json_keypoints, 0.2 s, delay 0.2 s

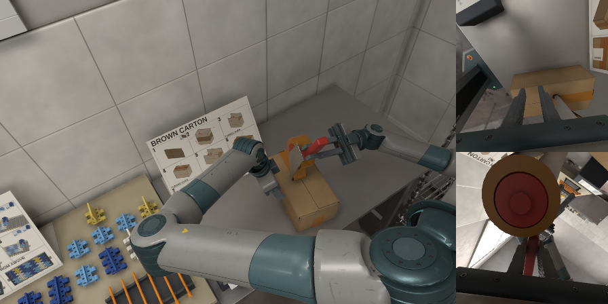R 497 17 311, 14 96 24, -88 23 -41, 22. L 504 125 180, -8 -33 -94, 97 -24 0, 30. Base. Camera 45 494 1077, 59 -28 -76, -52 -85 -10
{"right": {"points": [480.0, -98.4, 282.2, 515.2, 11.9, 320.1, 478.5, 21.7, 302.8]}, "left": {"points": [514.0, 165.4, 293.1, 528.2, 119.2, 180.4, 479.9, 131.5, 180.4]}, "base": [0.0, 0.0, 0.000]}

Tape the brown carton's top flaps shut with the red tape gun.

{"right": {"points": [410.7, -81.9, 263.9, 431.3, 32.5, 295.1, 414.8, 36.6, 284.6]}, "left": {"points": [514.6, 164.7, 293.1, 528.7, 118.8, 180.3, 480.3, 131.0, 180.3]}}
